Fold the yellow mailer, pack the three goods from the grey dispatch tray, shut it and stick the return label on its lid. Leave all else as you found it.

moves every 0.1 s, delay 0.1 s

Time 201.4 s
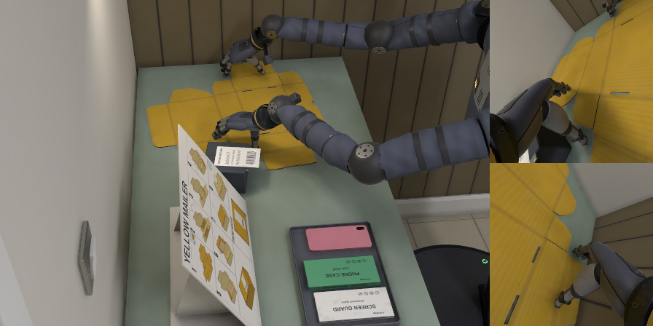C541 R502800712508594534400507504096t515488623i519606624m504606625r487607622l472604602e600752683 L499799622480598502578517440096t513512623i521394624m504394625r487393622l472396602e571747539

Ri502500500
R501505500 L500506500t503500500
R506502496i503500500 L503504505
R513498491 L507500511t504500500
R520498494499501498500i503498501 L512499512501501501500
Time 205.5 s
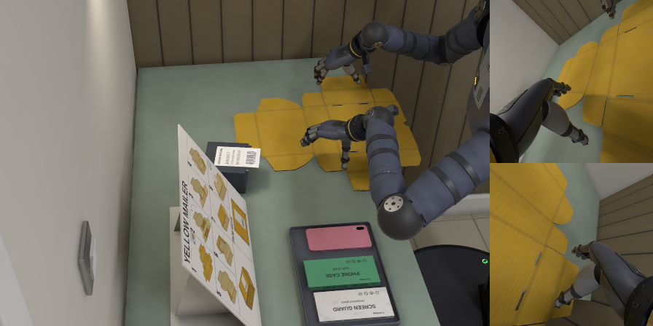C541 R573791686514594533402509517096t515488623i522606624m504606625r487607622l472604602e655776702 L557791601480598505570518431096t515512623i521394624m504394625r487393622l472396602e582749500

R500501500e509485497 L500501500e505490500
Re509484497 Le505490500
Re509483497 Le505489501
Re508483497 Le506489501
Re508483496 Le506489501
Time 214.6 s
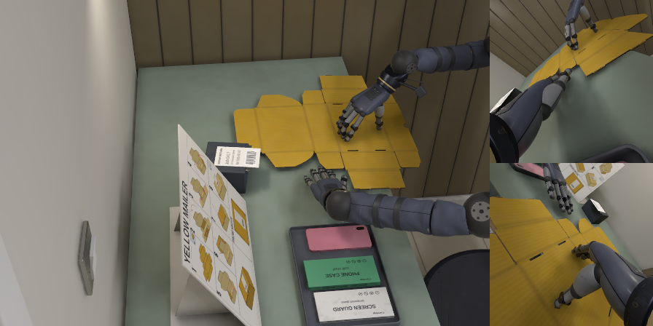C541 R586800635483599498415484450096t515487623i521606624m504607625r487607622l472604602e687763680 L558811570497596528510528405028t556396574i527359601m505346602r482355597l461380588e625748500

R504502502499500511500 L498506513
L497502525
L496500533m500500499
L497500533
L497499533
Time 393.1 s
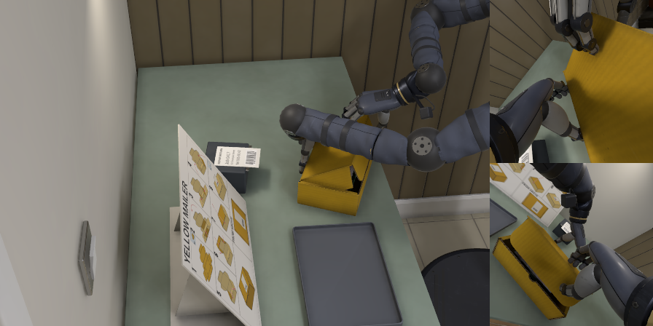C541 R575771596475597508403475498047t516513624i521576625m504574626r487575622l473577609e629732672 L543790597500600501472501404090t514506624i520401625m504400625r488400622l473404607e599733534

R508516498506500514500e504510493 Lt501499501
R508515498505500514500t499512499e503509492
R508513498504500512500t499510499 L500501500
R507511497503500509500i500494499 Li501500500
R507501496500500499500t499508499m500497499 Lt501494501i500503501m500502500
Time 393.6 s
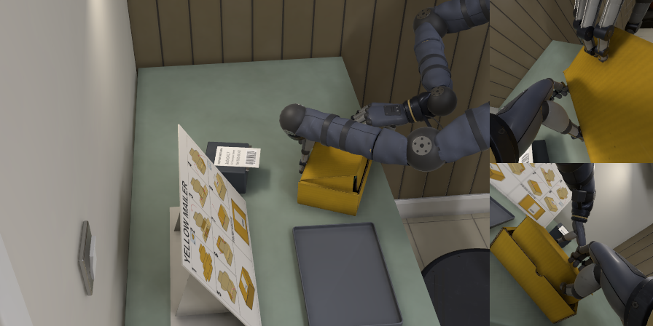C541 R578778595455588515411455495044t516516624i521577626m504574625r487569622l473571609e630736669 L543790597500600501472501404091t514506625i521400626m504400625r488400622l473404607e599733534

R509492495496500488500 Lt501487502i500506501m500504500
R509486495494500482500i500494499r500499500l500499500 Lt501483502i500509501m500505500
R508488495494499482500t500497501i500501501m500503501r500506500l500506500e496492503 Lt500488501
R506500496497499489500r500506500l500506500 Lt500497500i500502500m500501500
R504514498499500496500i500503501 Lt500505499i500498500m500498500
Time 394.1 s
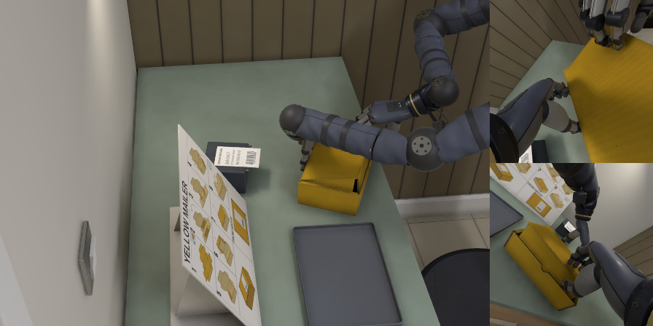C541 R583775593472596509404472497033t515523624i521572625m504572625r487570622l472572610e630736670 L543790597500600501472501404069t515491627i520408627m504405625r488400622l473404607e599733534

R504521499 Lt500508499i501496499
R503521500 Lt500514498i501492498m500496500
R501519500 Li501491498
R500516500
R500509500 Li501495499
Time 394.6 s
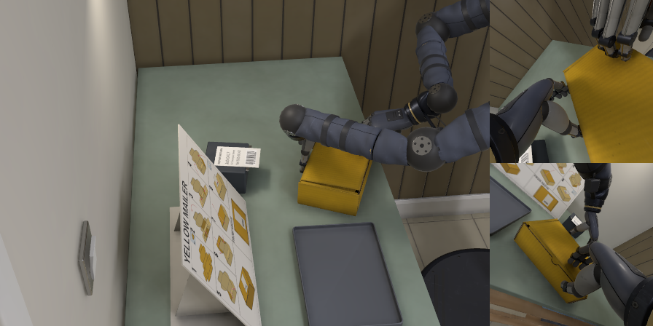C541 R584783592475597508403475497040t515520625i521574626m504574625r487575622l472577609e632739669 L543790597500600501472501404086t515502625i521401625m504402625r488400622l473404606e599733534

R500503500
Li501499500
Ri500500499 Li501500500
R500501500t500506500i500495500m500495500r500496500l500497500 L499497500t500497500i500506501m500504500r500503500l500505502
R500492501t500513500i500488500m500488500r500488500l500489500e495493501 L495484498t500489500i500514501m500512500r500511500l500512503
R500481502i500489501m500487500r500488500l500489500 L491471495500499500500i500514501m500512500l500513502
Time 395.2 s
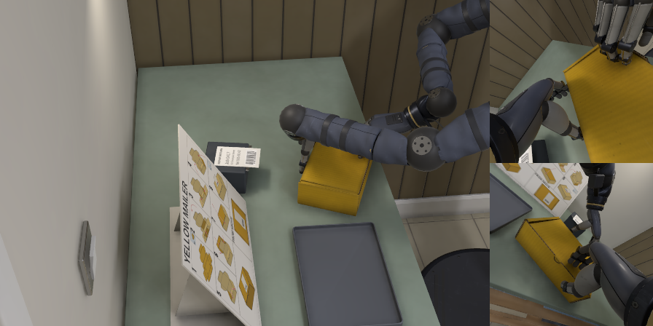C541 R584785592475596508403475498039t515520625i521575625m504574626r487574622l472577609e633740669 L543790597500600501472501404089t515505625i521399625m504402625r488400622l473405607e599733534

R498477506500499499500t500505500i500494500m500494500r500495500l500490500 L493466487502491500500t500491500i500511500m500512500r500511500l500511500
R497480511500496498500i500498499r500496500 L499470479503483499500t500491500i500510500m500512500r500511500
R496485517500491496500t500506498i500495499m500498499 L504474470505477499500t500491500i500510500m500512500r500511500l499508499
R494488522500487494500t500502500i500497500m500498500 L506478466506474500500t500491500i500511500m500512500r500512500l500505500
R493491527500485493500t501507498i500497499m500497499 L506483465508474501500t500491500i500512500m500511500r500512500l500505500
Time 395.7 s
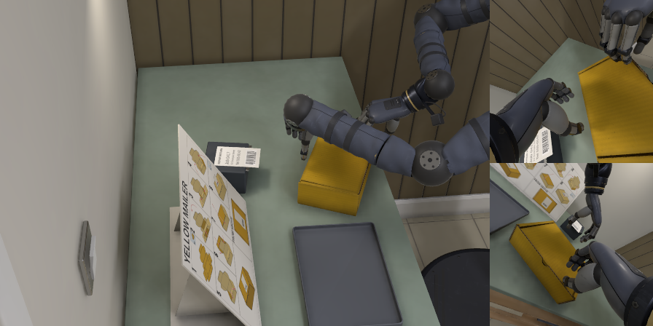C541 R583776596478597507403478491017t515531624i521563625m504563626r487563622l472564610e632734676 L541774589500600505493505400054t515489625i521419626m504421625r488419622l473422609e601733519

R493493531500484493500t501513496i500493498m500496499e511473540 L504487467510475503500t500490500i500508500m500505500r500507500l500505500e530510448
R493495532500484493500t500499500i500500501m500499500e513472539 L502490467511476504500t500490500i500506500m500504500r500506500e533508452
R492495532499484493500i500502501m500501500e514472534 L501492466511476505500t501492498i500506499m500503499e535508458
R492495531499485493500m500502501 L501494466511476505500t502478494i500514497m500508498
R492494532499485493500 L501494467511476506500t500494498i500504499m500502499
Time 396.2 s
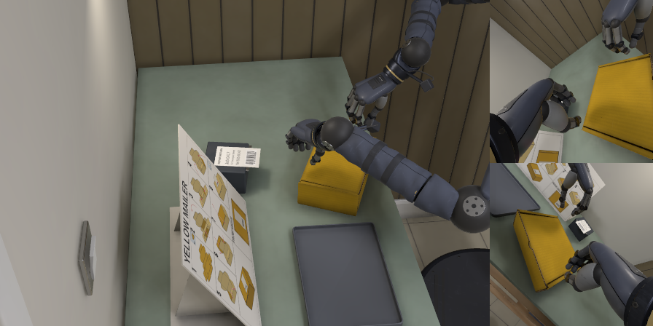C541 R580773612489599502407491463008t515537623i521559625m504560625r487562622l472563610e638720695 L542767571488597520537523410028t515475625i521432626m504432625r488431622l472430609e617739493

R492494532500484493500 L501494468511476506500t501488497i500505498m500502499
R492495530500485494500 L501494470510478505500t499510503i500493501m500496501
R495497518499491496500 L500496481507486503500
R498499507 Li500494502
hold
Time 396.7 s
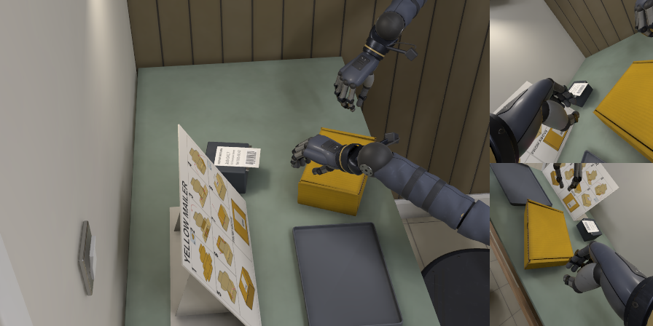C541 R577770626499600500419499442012t515533624i521561625m504561626r487562622l472563610e643709705 L542764556470591530565542436020t515469624i521435624m504433625r488432622l472430609e634741479

L500501501
Lt500501500
Le495487491
Le491474484
Le489468482
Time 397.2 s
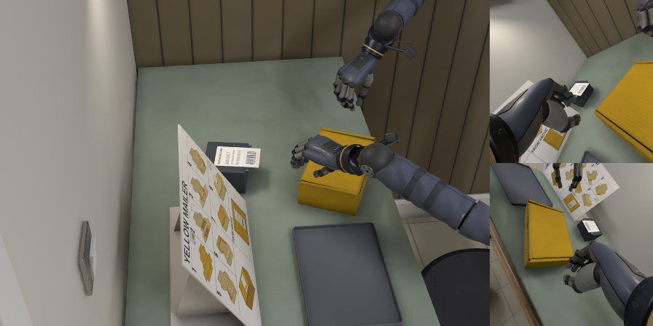C541 R577770627500600500419500442012t515533624i521561625m504561626r487562622l472563610e643709705 L542764557470591530565542437026t515473624i521432626m504433625r488432622l472430609e634740478

Le489469485
Le489471489
Le490472491
Le491474493
Le491476495
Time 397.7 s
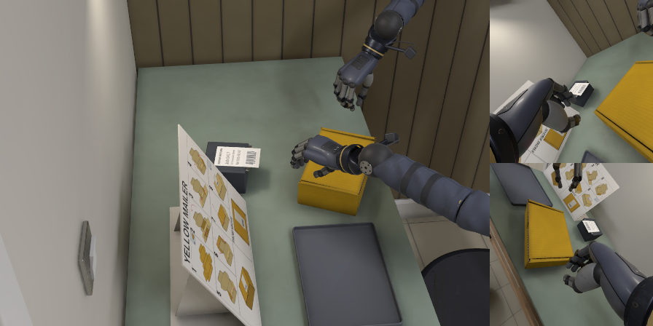C541 R577770627500600500419500442012t515533624i521561625m504561626r487562622l472563610e643709705 L542764556470591530565542437026t515474624i521432626m504433625r488432622l472430609e628724470

Le491478497
Le492480498
Le493481498
Le493482499
Le493483500
